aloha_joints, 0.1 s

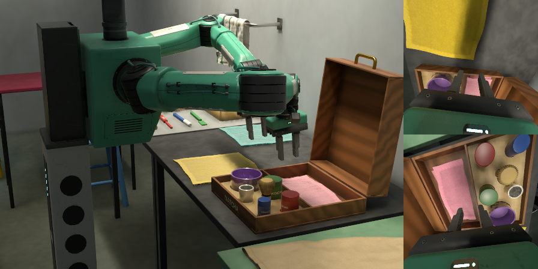R joints 110 66 -115 125 -92 75 -30, 484 -309 153, 11 3 -99, -99 3 -11, 37. L joints 100 6 -103 102 -89 75 5, 486 -98 153, 11 -4 -99, 99 -1 11, 37. Torso joints 596. Base. Camera -320 -1751 732, 33 89 -30, 94 -35 -1
[1.753, 0.109, -1.793, 1.783, -1.550, 1.301, 0.079, 0.34, 1.914, 1.148, -2.013, 2.179, -1.610, 1.307, -0.530, 0.34, 0.596, 0.000, 0.000, 0.000]

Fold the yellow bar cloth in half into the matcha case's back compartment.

[1.772, 0.212, -1.810, 1.882, -1.527, 1.292, 0.057, 0.37, 1.927, 1.042, -2.025, 2.211, -1.584, 1.288, -0.404, 0.37, 0.597, 0.000, 0.000, 0.000]
